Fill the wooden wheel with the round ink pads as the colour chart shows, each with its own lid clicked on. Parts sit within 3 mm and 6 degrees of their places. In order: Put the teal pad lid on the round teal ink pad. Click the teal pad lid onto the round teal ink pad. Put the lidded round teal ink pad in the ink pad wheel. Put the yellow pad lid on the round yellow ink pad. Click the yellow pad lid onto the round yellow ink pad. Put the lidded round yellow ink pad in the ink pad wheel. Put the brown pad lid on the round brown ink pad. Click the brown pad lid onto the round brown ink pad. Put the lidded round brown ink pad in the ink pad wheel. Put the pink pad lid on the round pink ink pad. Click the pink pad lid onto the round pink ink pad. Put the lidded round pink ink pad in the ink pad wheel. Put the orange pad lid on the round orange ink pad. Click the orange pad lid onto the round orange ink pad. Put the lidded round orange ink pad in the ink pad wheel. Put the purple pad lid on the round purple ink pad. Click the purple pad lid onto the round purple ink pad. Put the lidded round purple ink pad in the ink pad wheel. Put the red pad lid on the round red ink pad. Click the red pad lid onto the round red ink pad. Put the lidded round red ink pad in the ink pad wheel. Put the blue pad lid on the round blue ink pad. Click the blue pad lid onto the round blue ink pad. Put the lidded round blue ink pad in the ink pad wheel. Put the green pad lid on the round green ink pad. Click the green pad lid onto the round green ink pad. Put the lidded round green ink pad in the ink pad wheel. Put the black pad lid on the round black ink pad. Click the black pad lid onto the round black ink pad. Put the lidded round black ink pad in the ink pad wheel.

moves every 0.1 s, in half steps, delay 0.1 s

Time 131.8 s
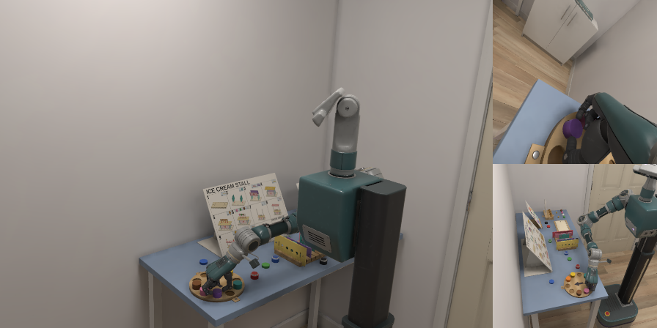C516 R483716601492599513410499457024t516519607i517573607m507545564r490542557l478541551e576663655

R537436544500530500500m500500506r500499507l501499506
R552438562498536499500m500500506l500500504
R564446577498540499500m500500505r500500504l500500503e570478538
R568458580498540499500r500500502l500500502
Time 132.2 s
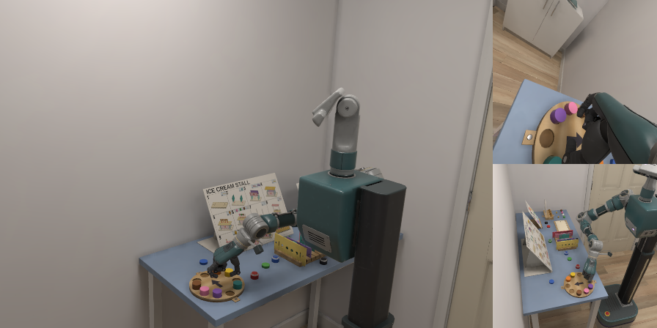C516 R491704611495599513403498477026t516518607i516575608m507544572r490540564l478540557e587660661

R569468583498538499500
R570474585498538499500m500500501
R572478586498540499500
R572484586498540499500l501499501
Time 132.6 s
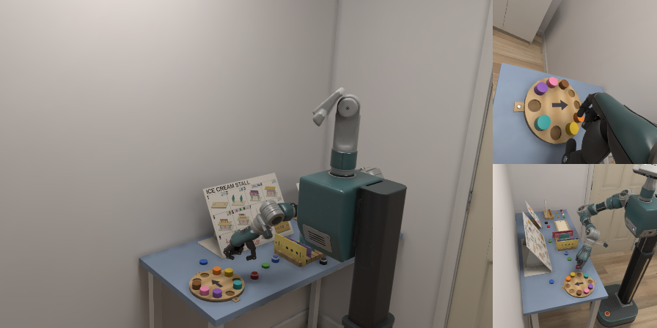C516 R504698627498599512400498501026t516518607i516575608m506544574r490540566l478540559e600657665

R572488586498540499500e588470511
R572488586498538499500e587464508
R572488586500538500500e587464502
R572492586499540502500e583466497
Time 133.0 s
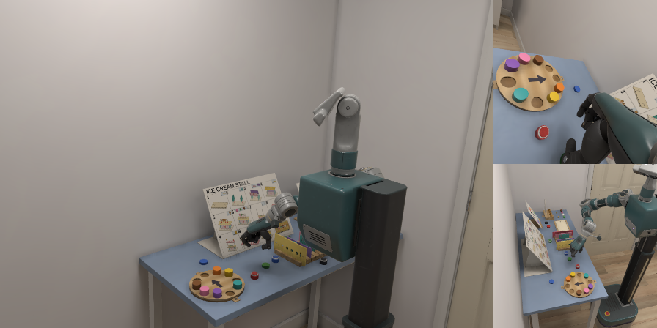C516 R521695648502600510405499532026t516518607i516575608m506544574r490540566l479539560e623650667

R572496586499540502500e580464494
R573496587497540500500
R573496587498538499500
R573496587500538500500
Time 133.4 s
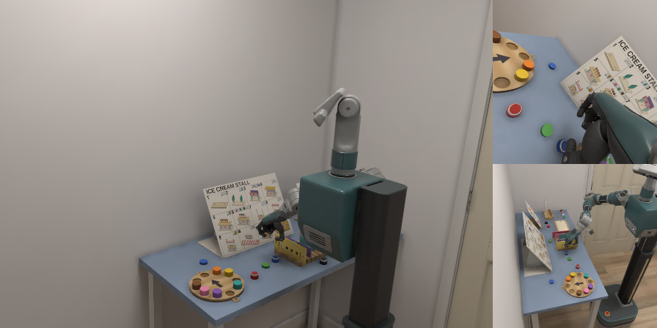C516 R536694666503600507418499558026t516518607i516575608m506544574r490540566l479539560e638642665

R570498587500538500500
R573500587499540502500
R573502587499540502500
R573500587500540503500
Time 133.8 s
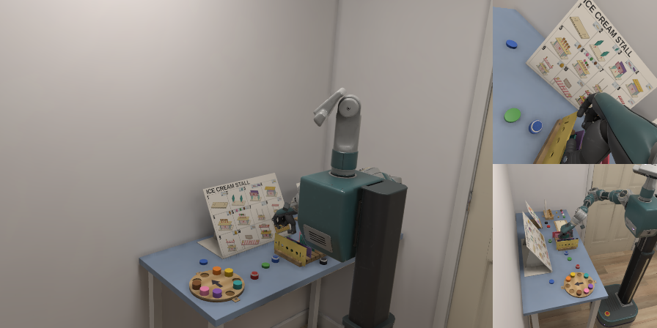C516 R549694682504600505434499575026t516518607i516575608m506544574r490540566l479539560e647637663

R573502587502540501500
R572504586502540501500
R572506586499538502500e519474493
R573508587499538502500
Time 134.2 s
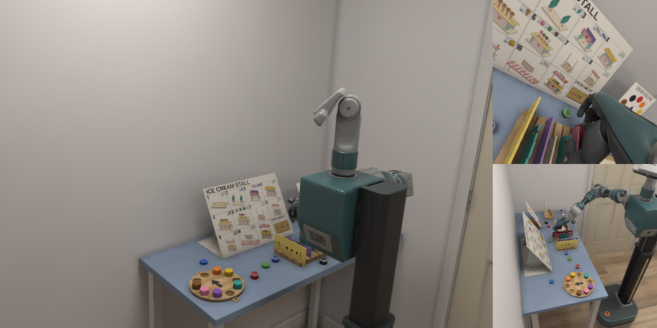C516 R566695703504600503461499592026t516518607i516575608m506544574r490540566l479539560e655630659

R573508587502540501500
R573512587502540501500
R572514586502540501500
R572520586500538503500
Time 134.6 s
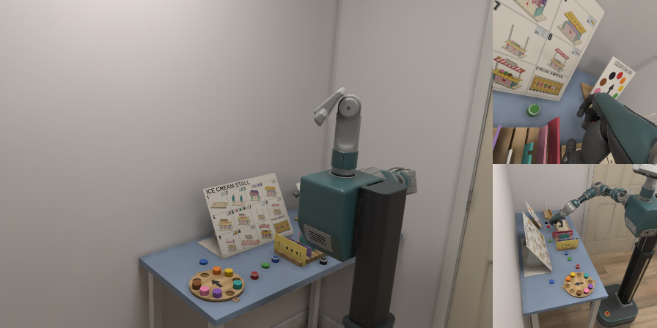C516 R581697721503600501488499599026t516518607i516575608m506544574r490540566l479539560e656629659

R570526585502538501500
R569530583502540501500
R567540576502540501500
R559550570503536503500e463530516
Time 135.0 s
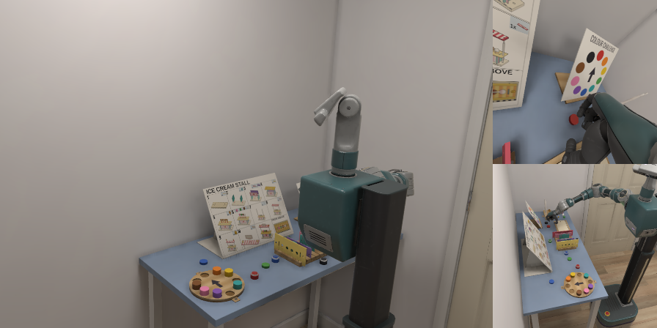C516 R595703739502600500516500599026t516518607i516575608m506544574r490540566l479539560e651633661

R545556553504532501500
R529554534503526500500
R514544514503518500500
R505532504502512501500
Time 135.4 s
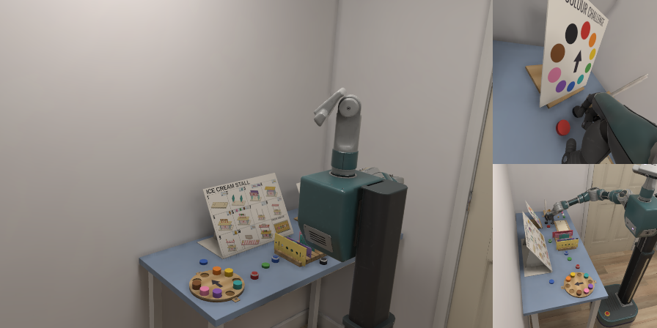C516 R604715749501600500536499593026t516518607i516575608m506544574r490540566l479539560e644639663

R501516498
hold
R500498497501500498500
hold
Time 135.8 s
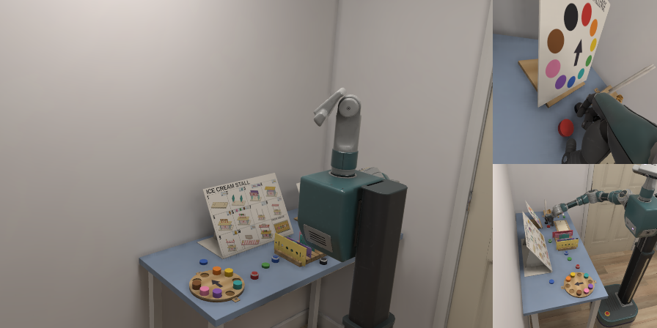C516 R604718750500600501540499592026t516518607i516575608m506544574r490540566l479539560e643641663

hold
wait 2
R498496499
R498494499
hold
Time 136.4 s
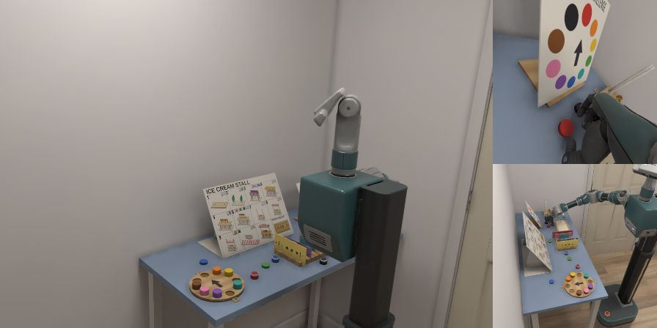C516 R604718750501600501540499592026t516518607i516575608m506544574r490540566l479539560e643641663

hold
R500498497
hold
R498506499
R496518502
R495530503
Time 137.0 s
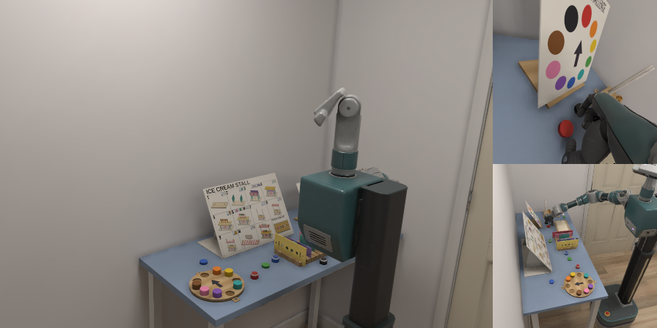C516 R604719750501600501540499592026t516518607i516575608m506544574r490540566l479539560e642642663

R496532502
R500526500
R500520497
R501512498t501506500i501494500
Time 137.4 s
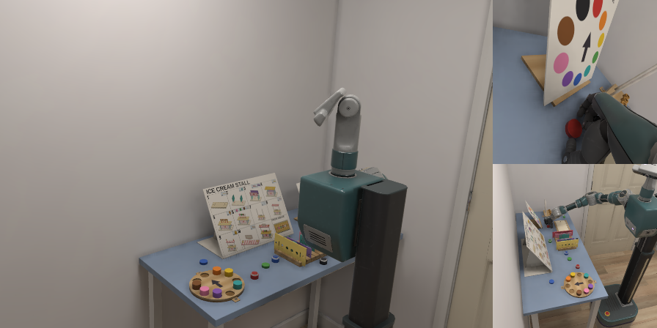C516 R603725751501600501540499592026t516518607i516575608m506544574r490540566l479539560e639645663

R500508497t501511500i501489500
Rt501511500i501488500
Ri502489500
Rt500497499i501498499
